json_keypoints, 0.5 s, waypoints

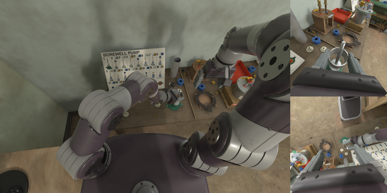R 341 -281 436, 0 0 -100, 0 100 0, 94. L 452 -229 158, 38 -75 -54, -89 -45 0, 58. Base. Head -1 60. Camera 9 -3 917, 50 -1 -87, -2 -100 0
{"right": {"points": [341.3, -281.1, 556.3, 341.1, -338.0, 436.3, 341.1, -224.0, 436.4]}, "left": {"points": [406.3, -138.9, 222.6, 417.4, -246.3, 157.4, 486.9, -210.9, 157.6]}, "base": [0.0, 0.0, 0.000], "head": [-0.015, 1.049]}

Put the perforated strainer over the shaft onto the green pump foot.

{"right": {"points": [340.7, -280.7, 556.5, 340.6, -337.7, 436.5, 340.6, -223.7, 436.5]}, "left": {"points": [404.9, -137.9, 180.7, 418.5, -244.1, 115.3, 483.5, -210.9, 115.6]}}
